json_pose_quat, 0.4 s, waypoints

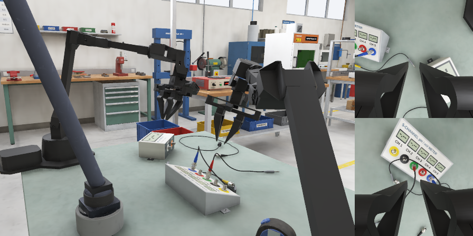R 346 -29 144, -32 9 -94, -49 84 24, 21. L 322 201 168, -33 -6 -94, -12 99 -2, 18. Camera -213 -540 373, 60 77 -23, 79 -62 1
{"right": {"position": [0.346, -0.029, 0.144], "rotation": [0.144, 0.270, -0.948, -0.086], "gripper": 0.021}, "left": {"position": [0.322, 0.201, 0.168], "rotation": [0.167, 0.058, -0.984, 0.019], "gripper": 0.018}}

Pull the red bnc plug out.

{"right": {"position": [0.312, -0.022, 0.064], "rotation": [0.127, 0.272, -0.951, -0.076]}, "left": {"rotation": [0.166, 0.058, -0.984, 0.019]}}
